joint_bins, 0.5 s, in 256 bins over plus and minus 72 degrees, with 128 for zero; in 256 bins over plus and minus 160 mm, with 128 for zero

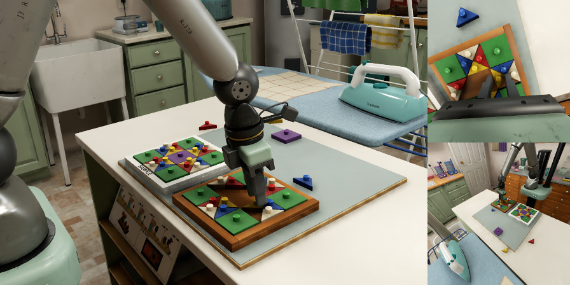R joints 14 24 -5 123 6 25 -7, 468 -136 60, 14 -4 -99, -27 -96 0, 28. Torso joints 541. Base. Camera 35 -686 473, 49 78 -40, 83 -56 -7

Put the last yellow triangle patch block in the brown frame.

117 129 128 123 126 126 138 65 128 128 128 128
